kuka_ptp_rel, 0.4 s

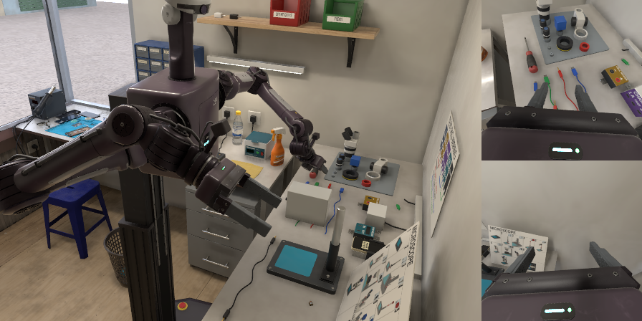R joints 102 128 -62 140 -57 3 -79, 399 -440 527, 90 -6 -42, 2 -98 19, 110. L joints 59 78 -90 107 -51 -60 -14, 452 500 138, 39 61 -69, 84 -54 1, 54. Torso joints 828. Base. Camera 485 -969 904, -22 86 -46, 96 27 3

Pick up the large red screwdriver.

R: PTP_REL {A1 0.02, A2 0.12, A3 -0.24, A4 0.05, A5 0.17, A6 -0.09, A7 -0.12}
L: PTP_REL {A1 -2.70, A2 -3.57, A3 -2.40, A4 -17.94, A5 0.96, A6 3.58, A7 8.31}
SET_torso({t1 0.9})
